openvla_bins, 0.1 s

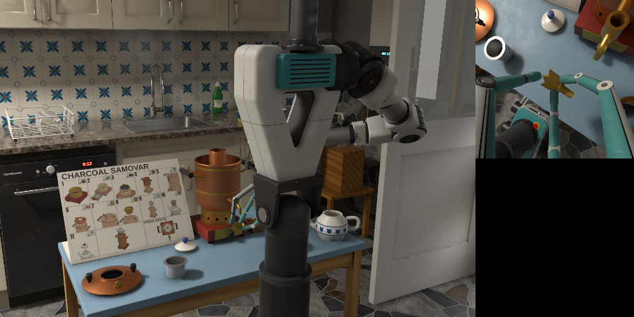R 11 206 1491, -47 83 30, 80 26 54, 29, tips 0 -32 200, 15 7 201, -13 6 201. Base. Camera 698, 1 -97 -25

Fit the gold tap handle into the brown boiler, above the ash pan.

128 124 129 128 134 138 21 128 128 128 128 128 128 128 128 128 128 128 128
